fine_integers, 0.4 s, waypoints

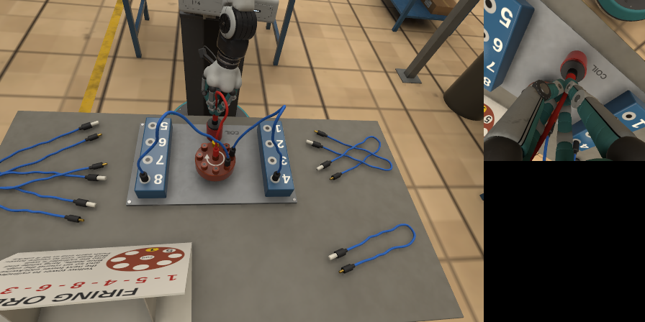R 492 40 949, 13 -17 -98, 22 97 -14, 8, tips 0 -9 148, 10 -2 152, 8 12 146, -7 11 152, -10 -2 151. Base. Camera 1055 63 1537, -54 9 -84, -2 99 12
49193,3970,94878,3157,29679,-2315,844,0,-949,14847,1004,-185,15171,805,1180,14585,-681,1094,15225,-1008,-219,15130,0,0,0

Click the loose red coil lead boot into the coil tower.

49246,3999,94940,3152,29677,-2318,3969,0,-2724,14666,2592,-844,14666,1555,2179,14668,-1625,2309,14610,-3292,-1054,14361,-13,-7,-2
